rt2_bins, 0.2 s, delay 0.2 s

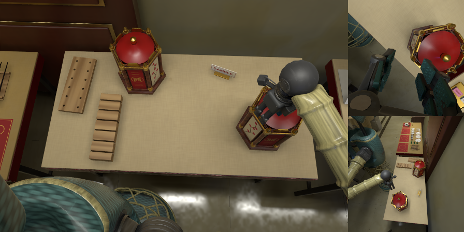R 517 -483 427, 1 0 -100, 63 -78 1, 50. Base. Camera 156 -255 1252, 33 8 -94, 19 -98 -1

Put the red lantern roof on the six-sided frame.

1 128 128 128 128 128 128 141 128 128 128
